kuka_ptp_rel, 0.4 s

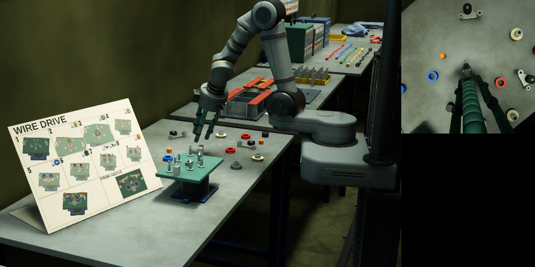R joints 7 11 8 140 -44 15 25, 522 -164 74, 31 -25 -92, -20 -96 20, 41. Torso joints 716. Base. Camera 181 1736 699, 17 -94 -31, -98 -18 1

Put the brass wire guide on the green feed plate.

PTP_REL {A1 -0.74, A2 1.03, A3 0.51, A4 0.07, A5 -1.35, A6 -0.60, A7 1.43}
